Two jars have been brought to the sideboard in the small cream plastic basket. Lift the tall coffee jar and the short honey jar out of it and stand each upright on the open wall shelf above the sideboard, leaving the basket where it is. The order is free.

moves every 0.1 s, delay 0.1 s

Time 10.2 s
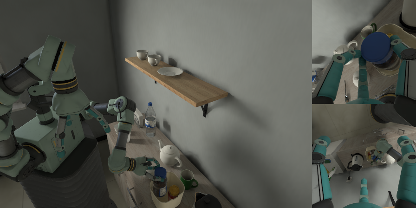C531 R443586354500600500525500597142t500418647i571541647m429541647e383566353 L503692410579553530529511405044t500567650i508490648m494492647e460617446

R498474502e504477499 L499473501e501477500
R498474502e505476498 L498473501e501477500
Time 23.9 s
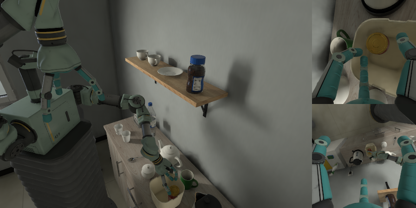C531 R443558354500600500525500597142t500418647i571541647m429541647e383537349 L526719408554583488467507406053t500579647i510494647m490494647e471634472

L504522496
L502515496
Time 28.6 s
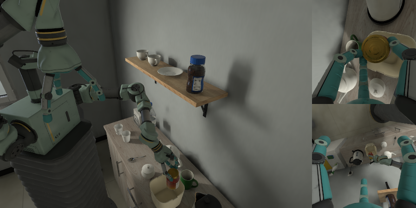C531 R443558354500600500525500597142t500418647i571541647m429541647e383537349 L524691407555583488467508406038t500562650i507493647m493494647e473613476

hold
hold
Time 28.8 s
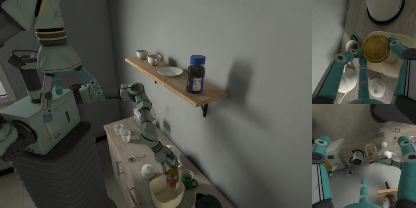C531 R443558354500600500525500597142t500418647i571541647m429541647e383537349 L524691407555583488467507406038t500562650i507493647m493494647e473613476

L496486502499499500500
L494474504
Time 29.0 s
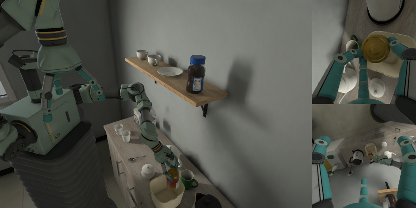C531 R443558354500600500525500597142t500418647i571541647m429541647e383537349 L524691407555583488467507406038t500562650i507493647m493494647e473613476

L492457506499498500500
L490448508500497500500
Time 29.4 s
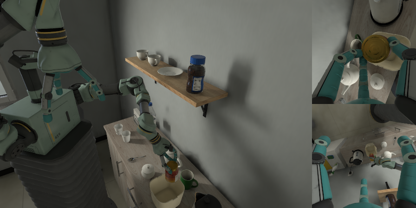C531 R443558354500600500525500597142t500418647i571541647m429541647e383537349 L522676409555583489470507405038t500562650i507493647m493494647e472604479

L487434512500496500500
L487435512500496500500
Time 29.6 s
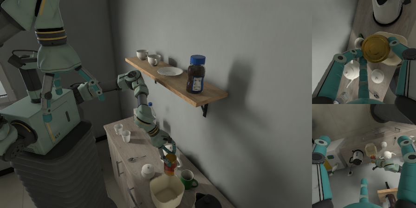C531 R443558354500600500525500597142t500418647i571541647m429541647e383537349 L520665411555583490473507404038t500562650i507493647m493494647e470596481

L488435514500496500500
L488436515499496500500
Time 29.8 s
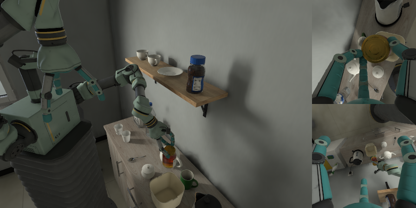C531 R443558354500600500525500597142t500418647i571541647m429541647e383537349 L518653414556583492475508404038t500562650i507493647m493494647e468588484

L488435517499496500500
L488436517500496500500
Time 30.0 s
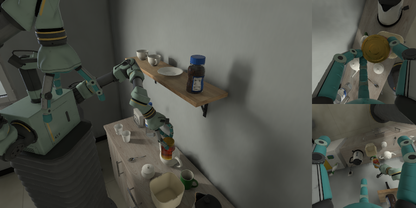C531 R443558354500600500525500597142t500418647i571541647m429541647e383537349 L516642416556583493477507403038t500562650i507493647m493494647e464581486

L488436519500496500500
L488437520500497500500
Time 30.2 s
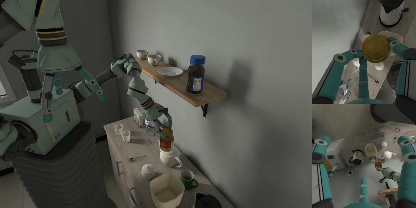C531 R443558354500600500525500597142t500418647i571541647m429541647e383537349 L514630420556583495480508402038t500562650i507493647m493494647e461574489

L488437522500497500500
L488438524500496500500
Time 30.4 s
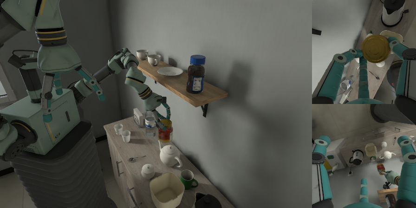C531 R443558354500600500525500597142t500418647i571541647m429541647e383537349 L512619423556583496481508402038t500562650i507493647m493494647e457568492

L488439525500496500500
L488440527500496500500
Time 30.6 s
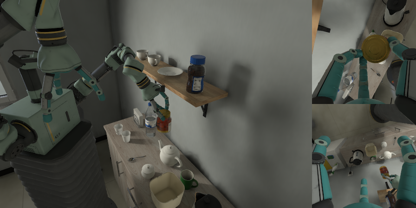C531 R443558354500600500525500597142t500418647i571541647m429541647e383537349 L510608428556583497484508402038t500562650i507493647m493494647e452563495

L488440529500496500500
L488441531500496500500
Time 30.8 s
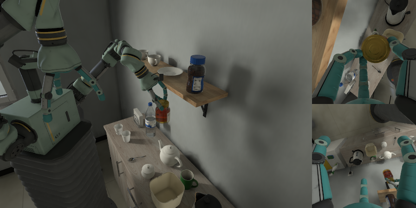C531 R443558354500600500525500597142t500418647i571541647m429541647e383537349 L509598433556583499486508401038t500562650i507493647m493494647e448558497

L488441531500497500500
L488442531499497500500
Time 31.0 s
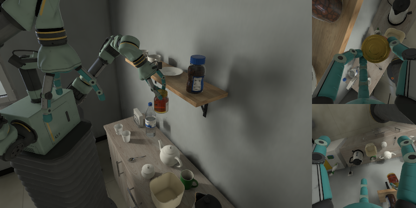C531 R443558354500600500525500597142t500418647i571541647m429541647e383537349 L507587438556583500488508401038t500562650i507493647m493494647e443554499

L490442532500497500500
L495445533500496500500
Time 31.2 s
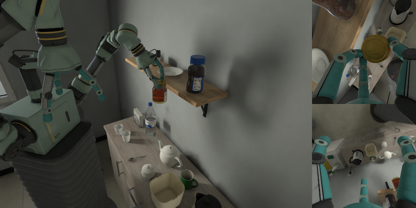C531 R443558354500600500525500597142t500418647i571541647m429541647e383537349 L505577444556583500490508401038t500562650i507493647m493494647e438550501

L507455535
L520467536500497499500
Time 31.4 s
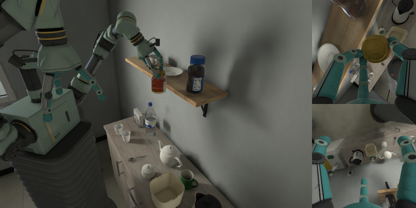C531 R443558354500600500525500597142t500418647i571541647m429541647e383537349 L504568450556583502492508401038t500562650i507493647m493494647e434547501

L532483535
L540495531
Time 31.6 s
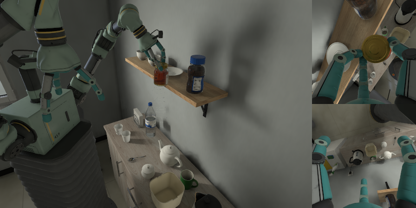C531 R443558354500600500525500597142t500418647i571541647m429541647e383537349 L509562457556583503493508401038t500562650i507493647m493494647e432546501

L543503528
L542506526
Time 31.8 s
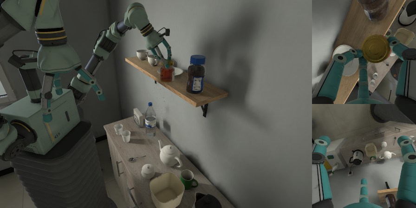C531 R443558354500600500525500597142t500418647i571541647m429541647e384537349 L517562463556583503494508401038t500562650i507493647m493494647e435547500

L535508522
L526510518
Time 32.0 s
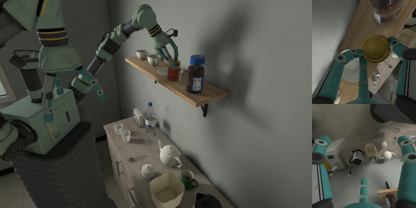C531 R443558354500600500525500597142t500418647i571541647m429541647e384537349 L525564467556583503494508401038t500562650i507493647m493494647e439550498

L514511511
L504511505
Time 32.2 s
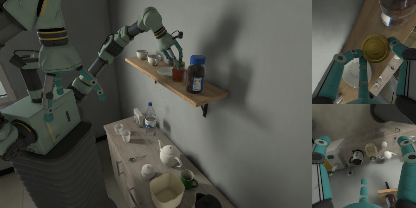C531 R443558354500600500525500597142t500418647i571541647m429541647e383537349 L531567471556583503494508401038t500562650i507493647m493494647e442553497

L498507500
hold
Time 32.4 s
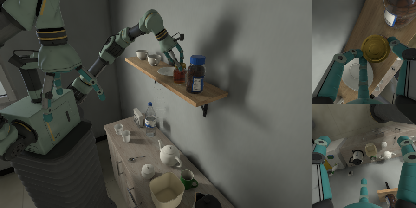C531 R443558354500600500525500597142t500418647i571541647m429541647e383537349 L531569471556583503494508401038t500562649i507493647m493494647e443554500

hold
hold
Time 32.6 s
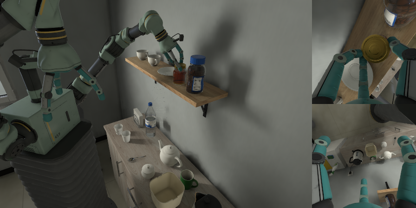C531 R443558354500600500525500597142t500418647i571541647m429541647e383537349 L531569471556582503494508401038t500562650i507493647m493494647e443554500

hold
Lt500514497i505497500m495497500
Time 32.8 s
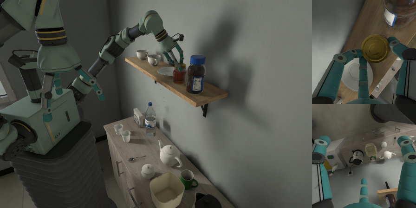C531 R443558354500600500525500597142t500418647i571541647m429541647e383537349 L531569471556582503494508401038t500562650i507493647m494494647e443554500

Lt500517496
Lt500519495i506497500m494497500
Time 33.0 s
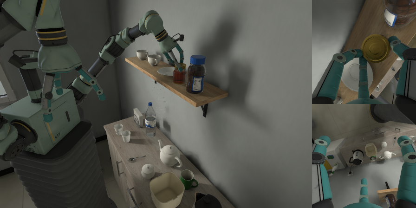C531 R443558354500600500525500597142t500418647i571541647m429541647e383537349 L531570471556583503494508401048t500572648i510491647m491493646e443554500

Lt500511497i506497499m494497499
Lt500503500i506498499m494498499
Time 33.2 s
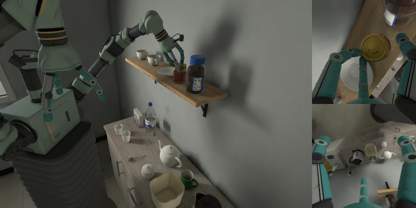C531 R443558354500600500525500597142t500418647i571541647m429541647e383537349 L531569471556583503494508401059t500581645i513489647m488491646e443554500

L498501499t500501501i504498500m494497501
L499501500t500501501i502500501m496498502
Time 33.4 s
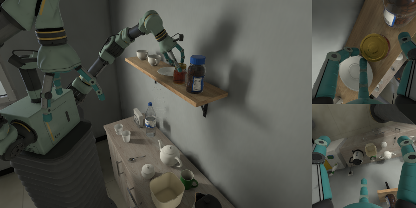C531 R443558354500600500525500597142t500418647i571541647m429541647e383537349 L531569471556583503494508401063t500582645i516488646m485490645e443554500

Lt500503500i501501501m498500501
Lt500501500
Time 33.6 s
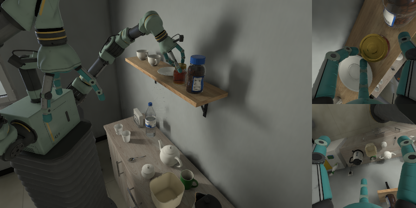C531 R443558354500600500525500597142t500418647i571541647m429541647e383537349 L531570471556583503494508401067t500583646i517488647m483489647e444554500

Lt500499500i501501500m499501500
hold
Lt500498500
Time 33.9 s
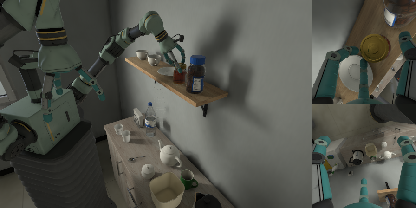C531 R443558354500600500525500597142t500418647i571541647m429541647e383537349 L531570471556583503494508401067t500583646i518489647m482490647e444555500

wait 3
L497499499
hold
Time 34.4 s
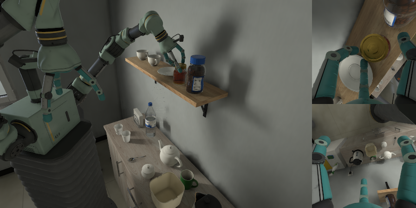C531 R443558354500600500525500597142t500418647i571541647m429541647e383537349 L531570471556583503494508401066t500581646i518489647m482490647e444555500

L497499499
L497499499
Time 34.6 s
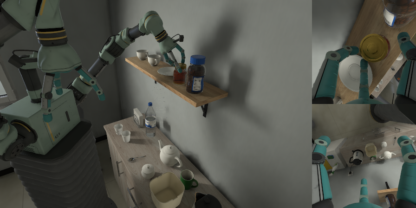C531 R443558354500600500525500597142t500418647i571541647m429541647e383537349 L531570471556583503494508401066t500581646i518489647m482490647e443554500

hold
hold
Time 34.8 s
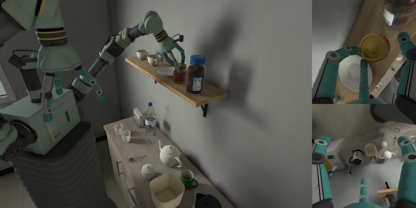C531 R443558354500600500525500597142t500418647i571541647m429541647e383537349 L531570471556583503494508401066t500581646i518489647m482490647e443554500

Li499501499
L496495500
L493488500i499502498
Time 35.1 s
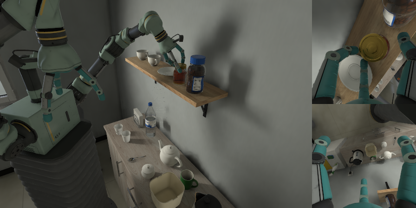C531 R443558354500600500525500597142t500418647i571541647m429541647e383537349 L531570471556583503494508401066t500581646i518489647m482490647e443554500

L487479500
L480470500i501500500
